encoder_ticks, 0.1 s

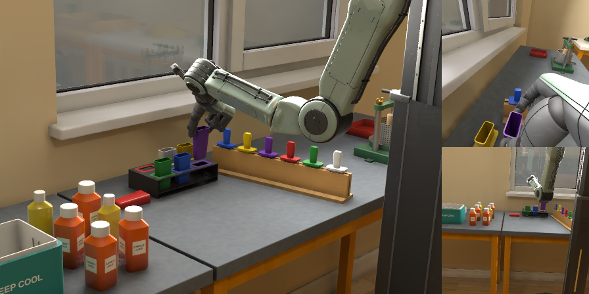R joints 66 13 91 -44 -86 109, 176 -580 155, 9 -49 -87, -98 -20 2, 27, tips 20 23 148, 20 84 150, 8 54 76, -13 51 68. Torso joints 767. Base. Camera 1183 1103 702, -51 -81 -29, -85 53 3
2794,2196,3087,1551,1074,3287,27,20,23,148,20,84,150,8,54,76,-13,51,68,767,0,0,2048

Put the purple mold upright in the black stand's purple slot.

2794,2197,3079,1551,1075,3283,12,20,30,147,21,77,149,8,53,76,-13,52,67,767,0,0,2048
